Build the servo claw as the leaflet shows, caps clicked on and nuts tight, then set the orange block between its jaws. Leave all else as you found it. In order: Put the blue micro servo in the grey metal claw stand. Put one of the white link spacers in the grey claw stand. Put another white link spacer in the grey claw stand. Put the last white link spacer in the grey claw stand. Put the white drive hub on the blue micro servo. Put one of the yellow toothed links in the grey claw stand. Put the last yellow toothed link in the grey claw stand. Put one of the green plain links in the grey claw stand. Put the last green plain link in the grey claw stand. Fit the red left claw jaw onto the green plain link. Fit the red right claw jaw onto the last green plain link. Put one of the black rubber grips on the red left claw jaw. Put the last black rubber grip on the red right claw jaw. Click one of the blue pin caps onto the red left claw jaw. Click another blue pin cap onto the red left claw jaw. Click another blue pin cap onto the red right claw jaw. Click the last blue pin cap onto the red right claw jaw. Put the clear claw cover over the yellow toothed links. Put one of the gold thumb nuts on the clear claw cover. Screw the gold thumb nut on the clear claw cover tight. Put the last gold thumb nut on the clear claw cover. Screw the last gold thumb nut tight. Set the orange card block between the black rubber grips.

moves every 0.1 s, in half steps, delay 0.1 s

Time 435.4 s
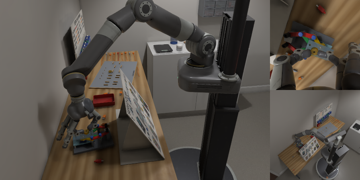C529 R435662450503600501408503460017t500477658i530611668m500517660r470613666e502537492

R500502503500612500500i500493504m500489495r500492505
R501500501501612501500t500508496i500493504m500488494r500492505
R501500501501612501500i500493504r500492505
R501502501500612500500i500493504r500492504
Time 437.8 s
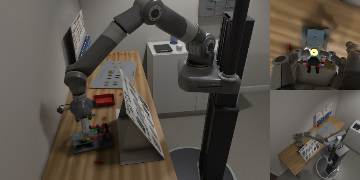C529 R435663451501600497460503592027t500473658i530609669m500524660r470607670e510536480

R499500499500388500500i500513490r500514490
R500500500500388500500i500510492r500510492
R500500500499388499500
R499500499499388499500i500502498r500502498
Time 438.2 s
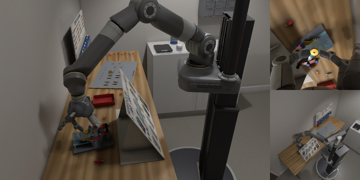C529 R435663451502600499404503528027t500474658i530623658m500524660r470622659e506536487

R499500499500388500500r500504496
R501498499500390500500r500504496
R503498497500390500500
R501500499500388500500r500504496
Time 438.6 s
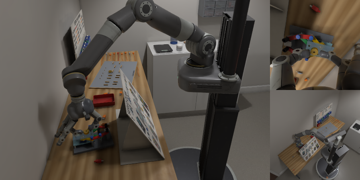C529 R435662450502600501417503445027t500474658i530624657m500524660r470622660e502537493

R500502500500388500500
R503500500500388500500t500504500m500496500r500503497
R503500500500390500500t500505500m500495500
R503500500500398500500m500495500
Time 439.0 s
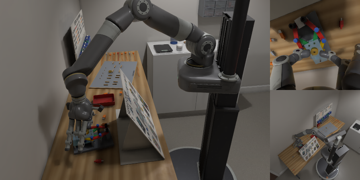C529 R436662450500600503489503401024t500475658i530624657m500522660r470621660e500538499

R501500501500436500500t500499500m500495500
Rm500495500
Rt500500499m500499499
R500500500501508501500t500503498i500497503m500496497r500502498
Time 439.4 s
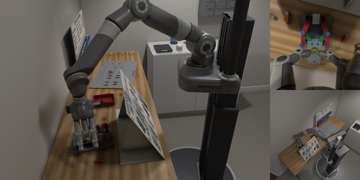C529 R436662450499600502528502404018t500476658i530624657m500518661r470621661e498538502

R499500501500544500500i500494505r500500499
R499500501500588500500t500504499i500493506m500495498r500499501
R497500500500608500500i500493506m500494498r500499501
R499500501500612500500t500504498i500492506m500493497r500499501
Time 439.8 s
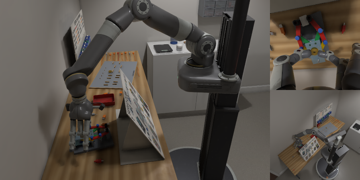C529 R436663450500600503482503402017t500477658i530618662m500518660r470617664e499538499

R499500501500612500500t500505498m500492497r500498502
R499500501500612500500t500506497m500491496r500497503
R499500501500612500500i500495503r500496503
R500502503500612500500t500507497i500494504m500490495
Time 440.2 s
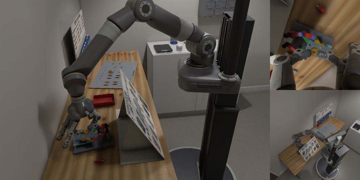C529 R435662450503600501413503450017t500477658i530611667m500517660r470615665e502537494

R500502503500612500500t500508497i500493504m500489495r500497502
R500502503500612500500t500508496i500493504m500488494r500498501
R501502501500612500500i500494503r500498501
R501502501501612501500i500493503
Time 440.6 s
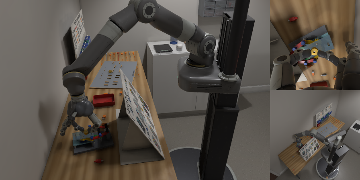C529 R435662451503600498406504535017t500477658i530603672m500517660r470607671e505537489

R501502501501612501500
R501502501500612500500i500495503r500503498
R500502500500612500500
R501502499501612499500
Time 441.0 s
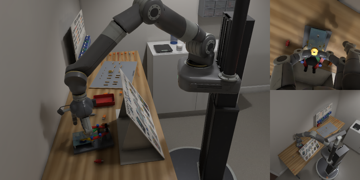C529 R436663451501600496466504594017t500477658i530597675m500517660r470604673e509535482

R501502499501610499500
R501502499500606500500
R500502500501568501500
R500502500503524500500
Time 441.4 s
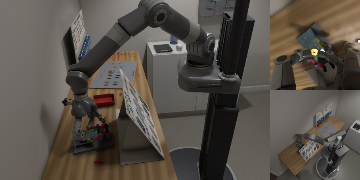C529 R436663451498600497545504589017t500477658i530596676m500517660r470604673e515536473

hold
R499502501500498500500
hold
Rt500507497m500490496r500503498
Rt500503499m500496499r500501499
Rt500499500m500501500r500501500
Rt500498500m500502500
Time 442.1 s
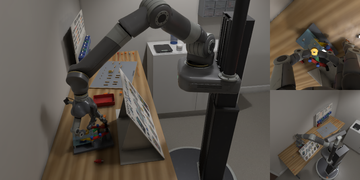C529 R436662451498600497549503587017t500477658i530596676m500518660r470603673e516537472

R500502500500492500500t500496500m500504500r500502499
R500500500500454500500t500495500m500505500
R499498501500412500500t500497500i500504498m500505500r500503498
R497498503500392500500t500499500i500516491r500511492
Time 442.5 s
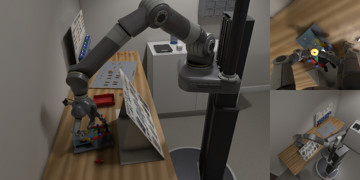C529 R436663451499600498535503594023t500474658i530596676m500521660r470605673e515536473

R497500500499388499500i500517490r500510493
R499500499499388499500t500501500i500516490r500511492
R499500499500388500500i500514490r500511491
R499500499500388500500i500511491r500509492
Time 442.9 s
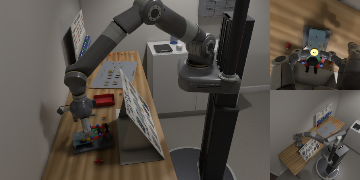C529 R435663451501600497453503588028t500473658i530612667m500524660r470615665e509536482

R499500499500388500500i500508493r500507494
R500500500500388500500
R500500500500388500500
R500498497500388500500
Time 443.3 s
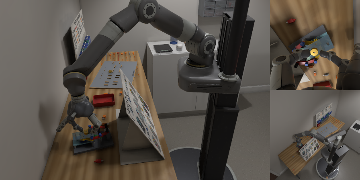C529 R435663451502600499402503520027t500474658i530623658m500524660r470625657e505536488

R500498497501388499500
R501500499501390499500
R501500499500390500500
R503500500500388500500
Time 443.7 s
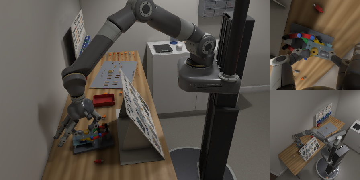C529 R435663450502600502422503438027t500474658i530624657m500524660r470625657e502538494

R503500500500388500500t500503500m500496500
R503500500500390500500t500505500m500495500
R501500501500396500500m500495500
R500500500500432500500t500504500m500495500
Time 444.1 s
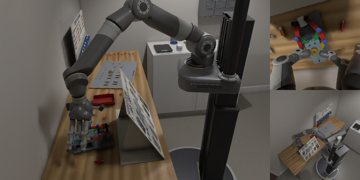C529 R436663450500600503507503400021t500476658i530624657m500521660r470625657e499538501

R500500500500476500500t500498500m500495500
Rt500499499m500498499
R500500500500506500500t500503498i500496503m500495497r500497502
R499500501500540500500t500503498i500493506m500497497r500495504
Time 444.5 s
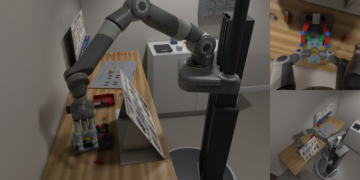C529 R436663450499600503528503404018t500476658i530624657m500518660r470625657e499538502

R499500501500584500500t500504499i500492506m500495498r500494505
R497500500500606500500i500493506m500494497r500492506
R497500500500612500500t500504498i500492506m500493497r500492506
R499500501500614500500t500505498i500492505m500492497r500492506e506500480
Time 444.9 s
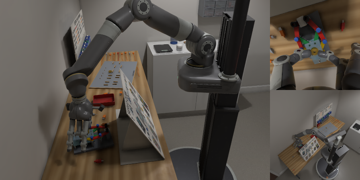C529 R436663450501600503474503403017t500477658i530616664m500518660r470618662e500538498

R499500501500614500500t500506497m500491496r500492505
R499500501500612500500i500494504r500492505
R500502503500612500500t500507497i500493504m500490496r500493504
R500502503500612500500t500508496i500492504m500489495r500492504
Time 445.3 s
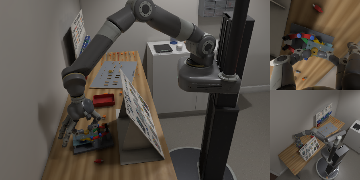C529 R435663450503600501405503468017t500477658i530607670m500517660r470607670e503537492

R500502503500612500500i500493503r500492504
R501502501500612500500i500494503m500488494r500493504
R501502501501612501500
R501502501501612501500i500496502r500496502
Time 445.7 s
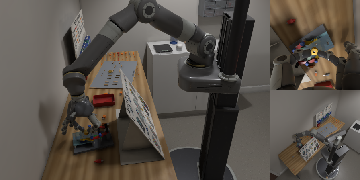C529 R435663451503600498410504543017t500477658i530599674m500517660r470599674e505536488

R500502500500612500500
R500502500500610500500
R500502500500610500500
R501502499501612499500
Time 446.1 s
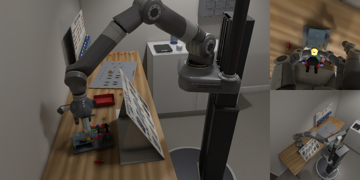C529 R436663451501600496474504597017t500477658i530596675m500517660r470595676e510535481

R501502499501610499500
R500502500501574501500
R499502499501528501500
hold
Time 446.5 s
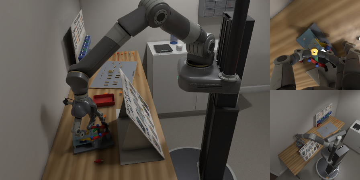C529 R436663451498600497547504588017t500477658i530596676m500517660r470595676e515536473

hold
Rt500505498m500493497
R499502501500496500500t500501500m500499500
Rt500499500m500501500
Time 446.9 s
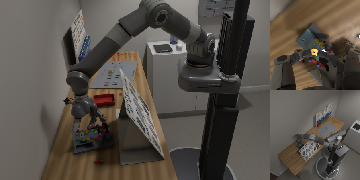C529 R436663451498600497549503587017t500477658i530596676m500518660r470595676e515536472

R499502501501490499500t500497500m500503500
R499502501501452499500t500495500m500504500
R499500501500410500500t500496500i500505498m500505500r500505497
R499498501499392501500t500498500i500517491m500504500r500516491
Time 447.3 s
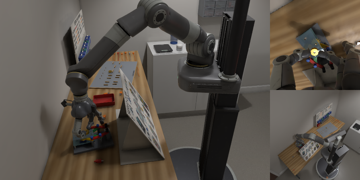C529 R436663451499600498515503599024t500474658i530596675m500521660r470596676e513536476

R497498500499390499500i500520488r500520488
R499500499499390499500i500518488r500519488
R499500499500390500500i500513490r500515490
R499498499500390500500t500501500i500509493
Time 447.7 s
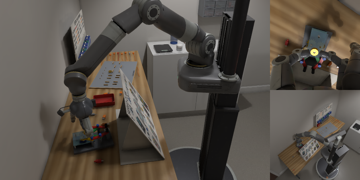C529 R435663451502600497443503582027t500473658i530617663m500524660r470617663e509536482

R499500499500390500500i500506495r500505496
R500502500500390500500r500502498
R500500500500390500500
R499498499500390500500r500501499
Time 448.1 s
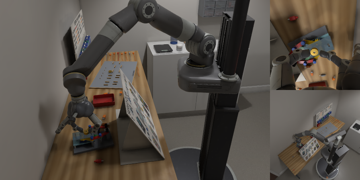C529 R435663451503600500401503511027t500474658i530624657m500524660r470623658e505536489

R500500497500390500500r500501499
R501500499501392499500
R503500500501390499500
R501500499500390500500
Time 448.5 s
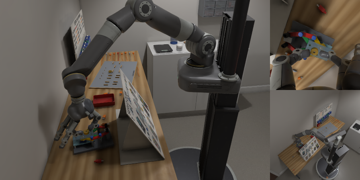C529 R435663450502600502427503432027t500474658i530624657m500524660r470624657e501538494

R501500499500392500500
R503500500500392500500
R503500500500390500500
R501500501500392500500
